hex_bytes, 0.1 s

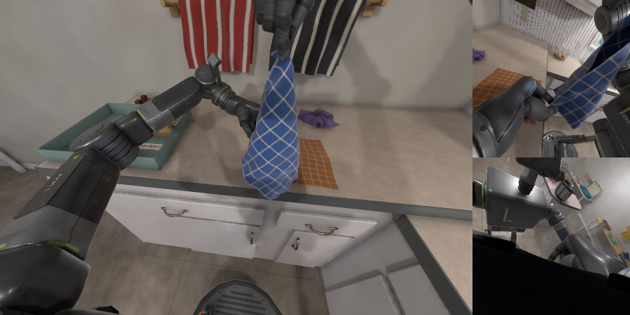R 69 46 267, 0 100 0, -74 0 -68, 0, tips 8 48 120, 17 51 123, 7 45 63, -10 43 56, -22 42 51. L 53 252 328, 16 53 -83, -98 0 -19, 0, tips 15 -39 125, 18 -52 126, 6 -44 70, -10 -40 62, -21 -39 56. Base. Head 8 42. Camera 427, 0 70 72, 100 0 0

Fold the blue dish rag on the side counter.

800800800800800800FFF8008008008008008008008008008008008008008008008027FD803800800800FFF8008008008008008008007FF7E98018017F0800800800800800800800800
